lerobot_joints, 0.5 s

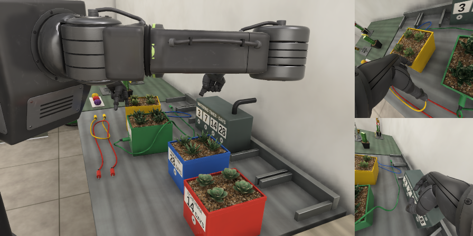R joints 89 57 -98 105 72 -42 55, 566 -167 1019, -5 35 -93, 99 14 0, 11, tips 14 23 90, 15 56 91, 5 36 62, -8 34 56, -18 33 51. L joints 102 41 -123 116 62 -58 105, 482 131 942, -22 -21 -95, -93 -26 27, 56, tips 12 5 105, 13 -89 104, 5 -37 63, -8 -34 55, -18 -33 50. Torso joints 772. Base. Camera -236 -554 1300, 79 48 -38, 52 -85 1
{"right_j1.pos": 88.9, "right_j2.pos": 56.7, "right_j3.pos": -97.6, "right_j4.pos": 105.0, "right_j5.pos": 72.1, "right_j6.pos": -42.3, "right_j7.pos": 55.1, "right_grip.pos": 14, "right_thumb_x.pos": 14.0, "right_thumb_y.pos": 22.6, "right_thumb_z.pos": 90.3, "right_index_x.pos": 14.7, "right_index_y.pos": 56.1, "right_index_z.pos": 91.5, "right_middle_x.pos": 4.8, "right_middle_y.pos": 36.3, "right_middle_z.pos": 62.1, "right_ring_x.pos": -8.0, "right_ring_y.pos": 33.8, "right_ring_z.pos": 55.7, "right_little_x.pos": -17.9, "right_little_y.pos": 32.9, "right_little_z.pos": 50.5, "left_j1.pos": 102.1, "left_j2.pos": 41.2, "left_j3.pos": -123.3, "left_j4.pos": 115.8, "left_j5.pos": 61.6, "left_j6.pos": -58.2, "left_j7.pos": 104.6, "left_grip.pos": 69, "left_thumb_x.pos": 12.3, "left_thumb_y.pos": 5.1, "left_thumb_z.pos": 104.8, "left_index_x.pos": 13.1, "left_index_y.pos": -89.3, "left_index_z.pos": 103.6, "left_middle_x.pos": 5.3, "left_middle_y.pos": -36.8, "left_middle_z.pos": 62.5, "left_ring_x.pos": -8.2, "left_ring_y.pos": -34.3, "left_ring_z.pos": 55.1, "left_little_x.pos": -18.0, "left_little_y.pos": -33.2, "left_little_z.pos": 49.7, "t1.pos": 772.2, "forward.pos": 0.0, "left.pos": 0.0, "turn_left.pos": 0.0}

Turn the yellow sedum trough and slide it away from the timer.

{"right_j1.pos": 88.9, "right_j2.pos": 56.8, "right_j3.pos": -97.6, "right_j4.pos": 105.2, "right_j5.pos": 72.0, "right_j6.pos": -42.3, "right_j7.pos": 55.2, "right_grip.pos": 14, "right_thumb_x.pos": 13.9, "right_thumb_y.pos": 21.7, "right_thumb_z.pos": 90.4, "right_index_x.pos": 14.4, "right_index_y.pos": 56.7, "right_index_z.pos": 91.5, "right_middle_x.pos": 4.7, "right_middle_y.pos": 36.3, "right_middle_z.pos": 62.3, "right_ring_x.pos": -8.1, "right_ring_y.pos": 33.4, "right_ring_z.pos": 56.1, "right_little_x.pos": -17.8, "right_little_y.pos": 33.0, "right_little_z.pos": 50.5, "left_j1.pos": 102.1, "left_j2.pos": 41.3, "left_j3.pos": -123.3, "left_j4.pos": 116.2, "left_j5.pos": 61.9, "left_j6.pos": -58.4, "left_j7.pos": 104.8, "left_grip.pos": 45, "left_thumb_x.pos": 12.3, "left_thumb_y.pos": 5.2, "left_thumb_z.pos": 105.0, "left_index_x.pos": 12.2, "left_index_y.pos": -61.7, "left_index_z.pos": 106.8, "left_middle_x.pos": 5.3, "left_middle_y.pos": -36.8, "left_middle_z.pos": 62.7, "left_ring_x.pos": -8.2, "left_ring_y.pos": -34.2, "left_ring_z.pos": 55.1, "left_little_x.pos": -17.8, "left_little_y.pos": -33.2, "left_little_z.pos": 49.8, "t1.pos": 772.2, "forward.pos": -0.2, "left.pos": 0.0, "turn_left.pos": 0.0}
